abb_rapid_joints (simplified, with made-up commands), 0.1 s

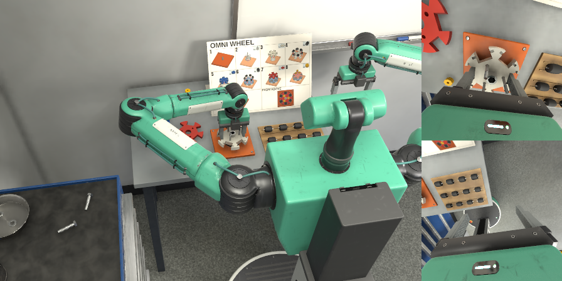R joints 111 55 -90 124 -70 98 -110, 446 -230 250, 0 0 -100, 0 -100 0, 110. L joints 94 43 -105 117 88 -78 73, 499 168 46, 0 0 -100, 0 -100 0, 73. Torso joints 575. Base. Camera -615 450 1362, 64 -11 -76, -17 -99 1
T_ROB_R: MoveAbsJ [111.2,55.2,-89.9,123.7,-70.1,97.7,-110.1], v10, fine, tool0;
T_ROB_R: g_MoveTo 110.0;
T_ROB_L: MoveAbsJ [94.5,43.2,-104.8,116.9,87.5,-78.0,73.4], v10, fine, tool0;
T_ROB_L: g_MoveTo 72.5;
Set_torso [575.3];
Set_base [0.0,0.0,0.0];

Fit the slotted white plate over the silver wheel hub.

T_ROB_R: MoveAbsJ [111.4,55.1,-89.8,123.6,-69.9,97.8,-110.1], v20, fine, tool0;
T_ROB_L: MoveAbsJ [93.9,43.2,-105.4,116.9,86.6,-77.3,73.5], v100, fine, tool0;
T_ROB_L: g_MoveTo 59.3;
Set_torso [573.1];
Set_base [-0.2,-0.2,0.0];
